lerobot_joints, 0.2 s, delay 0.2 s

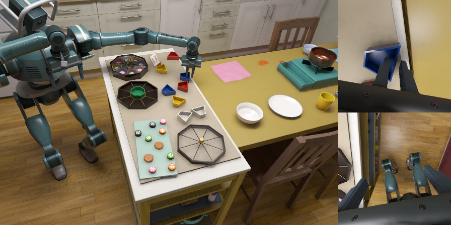R joints 125 11 -88 92 -55 97 -97, 352 21 254, 0 0 -100, 0 -100 0, 110. L joints 89 72 -83 40 85 -94 104, 408 695 42, -1 0 -100, 69 73 0, 20. Torso joints 259. Base. Camera 1279 -212 937, -54 47 -70, 62 78 5
{"right_j1.pos": 125.4, "right_j2.pos": 11.5, "right_j3.pos": -88.0, "right_j4.pos": 91.7, "right_j5.pos": -54.8, "right_j6.pos": 97.2, "right_j7.pos": -96.8, "right_grip.pos": 100, "left_j1.pos": 88.7, "left_j2.pos": 71.7, "left_j3.pos": -82.7, "left_j4.pos": 39.6, "left_j5.pos": 84.7, "left_j6.pos": -93.7, "left_j7.pos": 104.2, "left_grip.pos": 18, "t1.pos": 258.6, "forward.pos": 0.0, "left.pos": 0.0, "turn_left.pos": 0.0}

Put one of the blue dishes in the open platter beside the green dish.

{"right_j1.pos": 125.4, "right_j2.pos": 11.5, "right_j3.pos": -88.1, "right_j4.pos": 91.7, "right_j5.pos": -54.8, "right_j6.pos": 97.2, "right_j7.pos": -96.8, "right_grip.pos": 100, "left_j1.pos": 88.7, "left_j2.pos": 71.6, "left_j3.pos": -82.7, "left_j4.pos": 39.5, "left_j5.pos": 84.7, "left_j6.pos": -93.7, "left_j7.pos": 104.2, "left_grip.pos": 0, "t1.pos": 258.6, "forward.pos": -0.1, "left.pos": 0.2, "turn_left.pos": 0.0}
